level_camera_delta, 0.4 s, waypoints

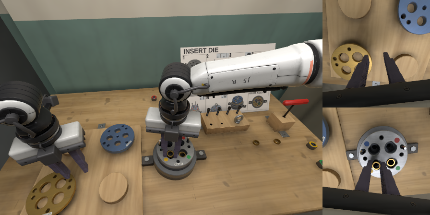R 29 424 248, 0 100 0, 99 0 -14, 21. L -247 431 195, 0 100 0, 93 0 37, 38. Base. Camera 501, 0 68 73, 100 0 0

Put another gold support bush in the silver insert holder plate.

R500499500500500500515 L500500500
